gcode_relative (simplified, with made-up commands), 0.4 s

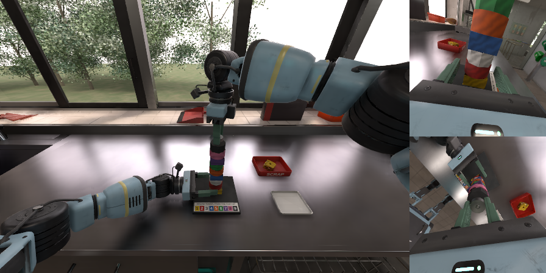R 554 -44 284, 0 0 -100, 95 -33 0, 30. L 553 -34 70, 6 -100 0, -100 -6 0, 76. Base. Camera 170 0 513, 86 0 -50, 0 -100 0

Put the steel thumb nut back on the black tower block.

T1 G91 G1 X0.5 Y0.0 Z0.8 A-0.2 B-0.1 C-47.9 S0.0
T2 G91 G1 X-4.8 Y72.3 Z17.3 A-0.1 B-0.1 C0.1 S110.0
